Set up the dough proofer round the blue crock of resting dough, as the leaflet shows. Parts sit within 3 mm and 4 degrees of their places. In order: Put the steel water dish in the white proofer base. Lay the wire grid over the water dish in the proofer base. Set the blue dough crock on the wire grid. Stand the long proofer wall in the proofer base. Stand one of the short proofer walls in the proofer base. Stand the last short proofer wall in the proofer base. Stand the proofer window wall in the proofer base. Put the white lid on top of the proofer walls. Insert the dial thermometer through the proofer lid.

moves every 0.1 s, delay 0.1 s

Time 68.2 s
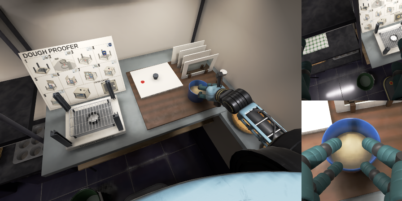C554 R569628359489562577599500514024t518480631i519521631m481520631r481479631e607592247 L370495254486568572599514506112t519566631i519434631m481434631r481566631e387526183 E480554

R500500500
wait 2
Rt500496501i500504501m500505502r500496501
Rt500477503i500523503m500523504r500477503
Rt500450497i500546498m500549498r500454498
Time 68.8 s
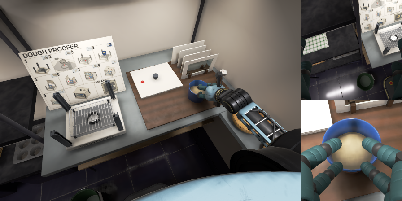C554 R569628359489562577599500514026t518479632i519521631m481521631r481479631e607592247 L370495254486568572599514506112t519566631i519434631m481434631r481566631e387526183 E480554

Rt500443488i500560487m500562485r500438486
Rt500452480i500551481m500553478r500447479
Rt500472482i500534481r500467481
hold
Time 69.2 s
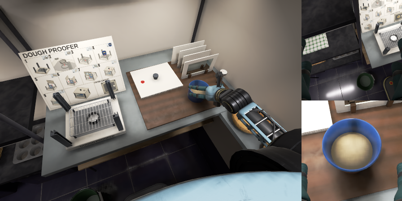C554 R569628359489562577599500514111t518418623i519578625m481580624r481420625e607592247 L370495254486568572599514506112t519566631i519434631m481434631r481566631e387526183 E480554

hold
hold
R500507504t500513509i500487508m500487509r500512508
R499515510r500513508
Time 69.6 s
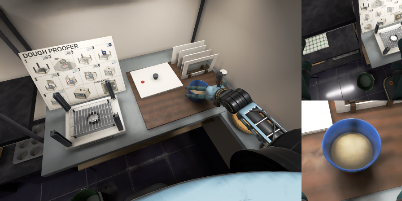C554 R569628359489562577599500514111t518408615i519594613m481593614r481406614e607592248 L370495254486568572599514506112t519566631i519434631m481434631r481566631e387526183 E480554

R498522514t500513508i500488508m500487508
R498526517t500508505i500490506m500490506r500510506
R498526517t500502501i500494504m500495502r500505503
R498524516t500507503i500486506m500489505r500513506
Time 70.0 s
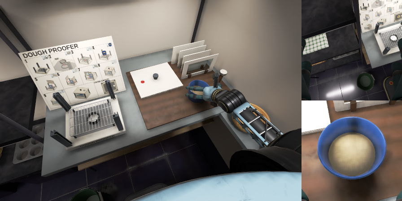C554 R568634363489562577599500514111t518422624i519580623m481579623r481419622e605595251 L370495254486568572599514506112t519566631i519434631m481434631r481566631e387526183 E480554

R498521513t500503502i500497502m500497502r500503502
R499518511t500507503i500493503m500492504r500507503e494505511
R499514509t500498500i500504499m500503499r500496499e495503510
R499511507t500497499i500503499m500503499r500498500
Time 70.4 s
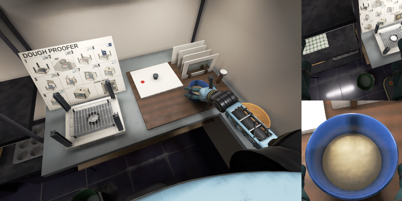C554 R567643369489562577599500514111t518429627i519571627m481571627r481428627e601598256 L370495254486568572599514506112t519566631i519434631m481434631r481566631e387526183 E480554

R500507504
Rt500499499
hold
hold
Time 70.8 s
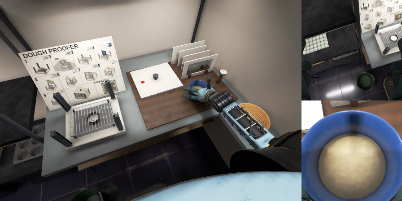C554 R567645370489562577599500514111t518425626i519575626m481575626r481425626e600599257 L370495254486568572599514506112t519566631i519434631m481434631r481566631e386526183 E480554

hold
Rt500505503i500494503m500494503r500507504
hold
Rt500505503i500495503m500495503r500507504
Rt500505502i500496502m500496502r500507502
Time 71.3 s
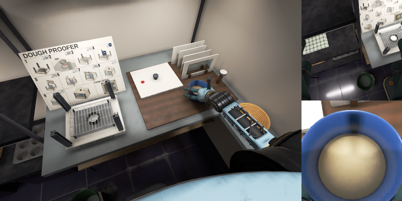C554 R567645370489562577599500514111t518429628i519571628m481571628r481430629e600599257 L370495254486568572599514506112t519566631i519434631m481434631r481566631e386526183 E480554

Rt500499499i500501499m500497502r500507501
Rt500499499m500496502
Rr500505500
Rt500498499i500502499m500496501r500505500
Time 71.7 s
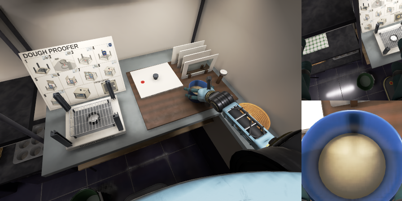C554 R567645370489562577599500514111t518429628i519571628m481566631r481438631e600599257 L370495254486568572599514506112t519566631i519434631m481434631r481566631e386526183 E480554

Rm500494500r500505500
Ri500502499r500505500
Rm500495500r500505500
Rt500499500m500495500r500500501
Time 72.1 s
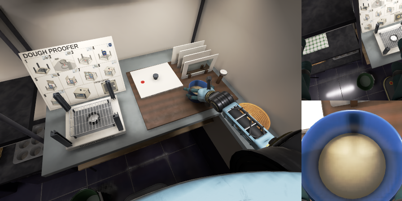C554 R567645370489562577599500514111t518427627i519573627m481560631r481443631e600599257 L370495254486568572599514506112t519566631i519434631m481434631r481566631e386526183 E480554

R501500499m500495500r500499500
Rm500499500r500501500
Rt500509504i500488505m500487503r500516502
Rt500518506i500474508m500472503r500530502
Rt500524506i500464508m500461500r500540499
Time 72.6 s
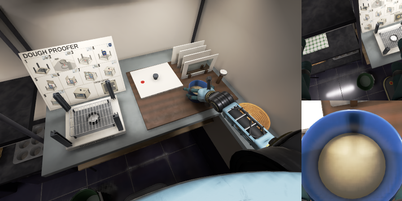C554 R567645370489562577599500514111t518428628i519571628m481557631r481443631e600599257 L370495254486568572599514506112t519566631i519434631m481434631r481566631e386526183 E480554

Rt500519505i500469506m500461499r500541498
R501499499t500517504m500460499
R501492499t500516504m500462499r500540498
R500483499r500539498
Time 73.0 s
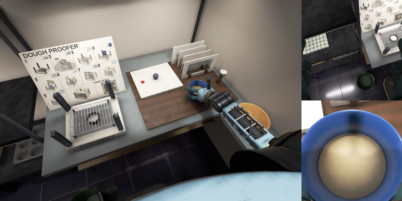C554 R567645370489563577599500514111t519435630i519566630m481556632r481445631e600599257 L370495254486568572599514506112t519566631i519434631m481434631r481566631e386526183 E480554

R494477498501498500500
R486477495501495500500
R474478490501491500500
R462479487500487500500e510490507
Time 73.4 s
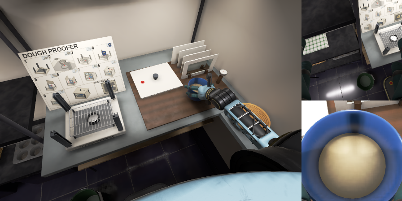C554 R563638369485562577598500519111t519435630i519566630m481556632r481445631e602597257 L370495254486568572599514506112t519566631i519434631m481434631r481566631e386526183 E480554

R452479485500483500500e510490511
R445478483500481500500e509490515
R441477482500479501500e506491518
R439476481500479501500e504492521
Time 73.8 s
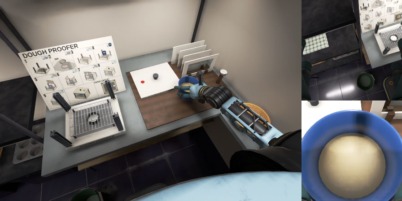C554 R548632365473562573594499535111t519435630i519566630m481555632r481445631e604594259 L370495254486568572599514506112t519566631i519434631m481434631r481566631e386526183 E480554

R438476480500478501500e500493524
R438475480500478500500e497495527
R438476480500478500500e492498529
R438475481500478501500e488501531
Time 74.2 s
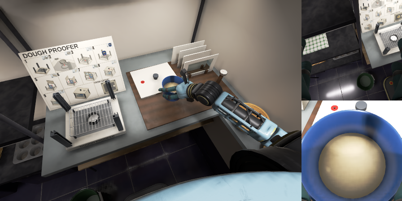C554 R524624358454563563580499560111t519435630i519566630m481555632r481445631e604593269 L370495254486568572599514506112t519566631i519434631m481434631r481566631e386526183 E480554

R438476481500478501500e483503532
R437475481500478501500e478505533
R437475481500478501500e472506533
R437475481500478501500t500515504i500472505r500540498e467506533
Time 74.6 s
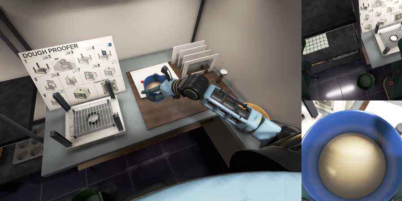C554 R502617351440563549563500577111t519435630i519566630m481555632r481445631e597595280 L370495254486568572599514506112t519566631i519434631m481434631r481566631e387526183 E480554

R437475481500478501500e463506533
R437476481500478501500e459505533
R437478480500478501500e455503532
R436481480501478500500e452501530
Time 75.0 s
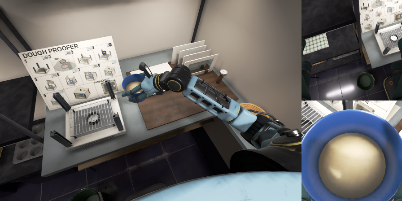C554 R484611346430563535545500589111t519435630i519565630m481555632r481445631e588596288 L370495254486568572599514506112t519566631i519434631m481434631r481566631e387526183 E480554

R435486480501478500500e449499527
R435491481500478501500e447497524
R435498481500478501500e446495520
R436505481500478501500
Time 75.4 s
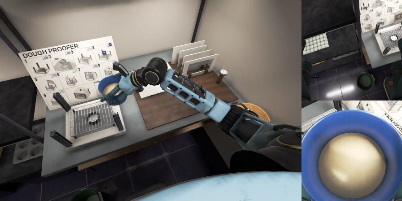C554 R459607339423563514518500598111t519435630i519565630m481555632r481445631e567596299 L370495254486568572599514506112t519566631i519434631m481434631r481566631e387526183 E480554

R438515481500479501500
R442524482500480501500
R451531484501483501500
R461535487501486501500
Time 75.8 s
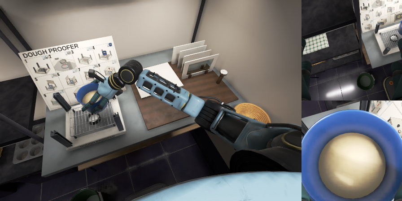C554 R441614333422563497497501600111t519435630i519565630m481555632r481445631e553595301 L370495254486568572599514506112t519566631i519434631m481434631r481566631e387526183 E480554

R476535491t499514504i501474505m501461499
R489531495500496500500
R497521497
hold
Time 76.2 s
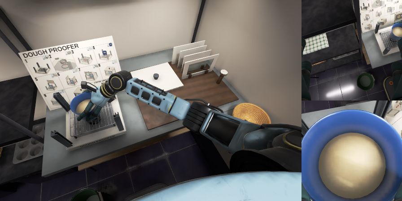C554 R432625331423562490487500599111t518435630i519565630m481555632r481445631e543594299 L370495254486568572599513506112t519566631i519434631m481434631r481566631e388526183 E480554

hold
hold
R502498500
hold
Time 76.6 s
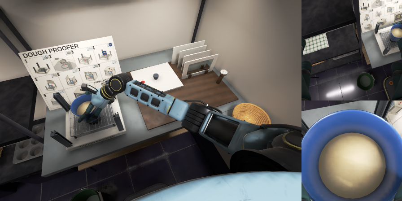C554 R432627330423563490487500599111t518435630i519565630m481555632r481445631e542595299 L370495254486568572599513506112t519566631i519434631m481434631r481566631e387526183 E480554

R502501500
R502506499501500500500
R501510498
R501511498
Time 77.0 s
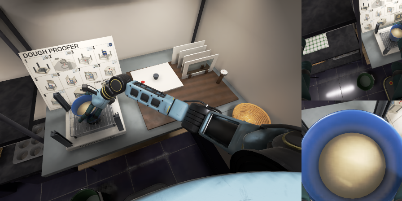C554 R432629331423563490487500599111t518435630i519565630m481555632r481445631e542595298 L370495254486568572599513506112t519566631i519434631m481434631r481566631e387526183 E480554

R501509499i501475505r500541498
R502508499
R502505499
hold
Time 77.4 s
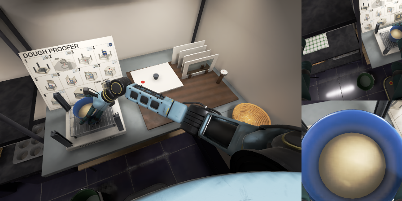C554 R432633331423563490487500599111t518435630i519565630m481555632r481445631e541596297 L370495254486568572599513506112t519566631i519434631m481434631r481566631e387526183 E480554

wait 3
R502500499t500510503i500481505m500470501r500532500
Rt500503501i500494502m500490502r500511502
Rt500499500i500501500m500501500r500499500
Rt500497500i500503500m500503500r500497500
Rt500496499i500504500m500504500r500495500
